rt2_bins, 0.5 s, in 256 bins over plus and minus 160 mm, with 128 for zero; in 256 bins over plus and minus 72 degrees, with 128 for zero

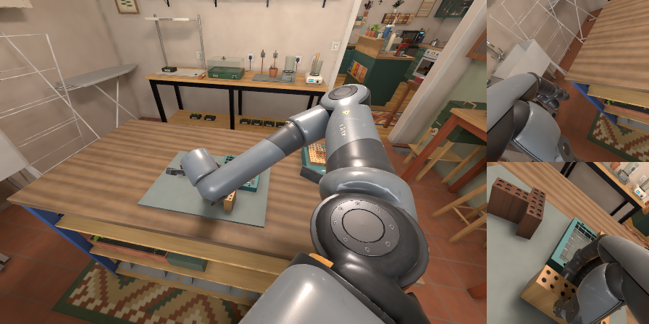R 489 -245 73, 1 1 -100, 58 -82 0, 23, tips 17 28 123, 25 68 124, 6 68 124, -13 40 59. L 535 283 307, 0 0 -100, -100 0 0, 96, tips 17 13 122, 29 -106 123, 6 -107 125, -18 -107 121. Base. Head -42 40. Camera 113 -36 541, 56 -52 -64, -67 -74 1

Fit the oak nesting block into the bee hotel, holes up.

0 128 128 180 128 128 128 234 128 123 131 128 131 129 128 130 129 128 129 127 128 128 128 128 128 128 0 128 128 128 128 128 128 128 128 128 128 128 128 128 128 128 128 128
